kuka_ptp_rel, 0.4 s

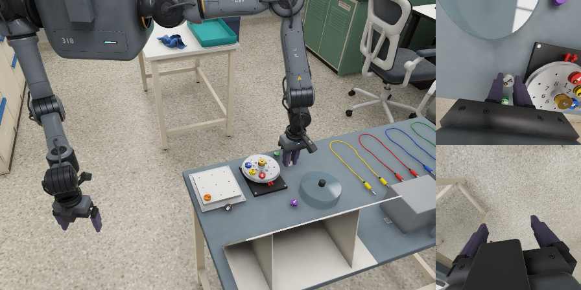R joints 15 -8 -32 79 11 -96 21, 463 -2 857, 0 0 -100, 0 -100 0, 94. L joints 19 101 -85 93 -24 8 -71, 144 668 870, 0 0 -100, 37 -93 0, 24. Torso joints 534. Base. Camera 1034 444 1717, -75 -4 -66, -6 100 1

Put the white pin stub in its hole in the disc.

R: PTP_REL {A1 0.00, A2 -0.01, A3 0.01, A4 -0.06, A5 0.00, A6 0.05, A7 0.00}
L: PTP_REL {A1 2.53, A2 7.68, A3 0.83, A4 16.34, A5 -3.22, A6 -7.47, A7 -2.21}
L: GRIP(0.0)
